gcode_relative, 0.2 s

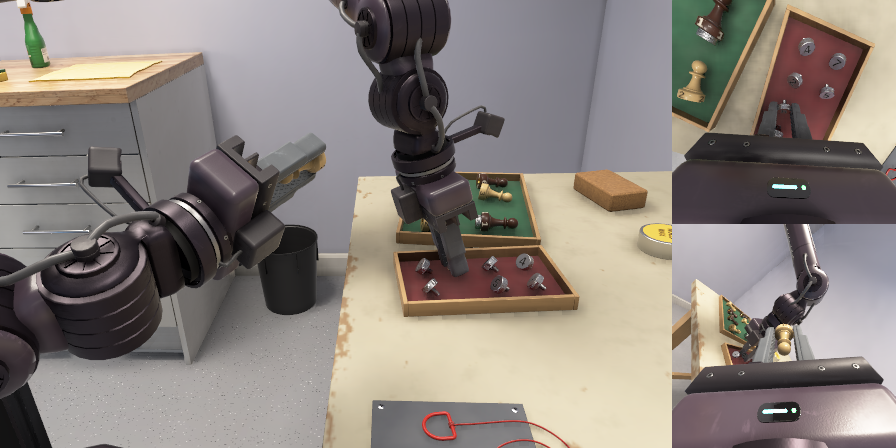R 443 286 195, -13 98 15, 53 -6 85, 26. L 476 481 22, 17 21 -96, 86 -50 4, 19. Camera 803 -10 350, -67 61 -43, 69 72 -5

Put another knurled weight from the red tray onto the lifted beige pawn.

T1 G91 G1 X0.0 Y0.0 Z0.0 A0.0 B0.0 C0.0 S0.0
T2 G91 G1 X0.1 Y-0.2 Z5.6 A0.0 B0.0 C0.0 S0.0
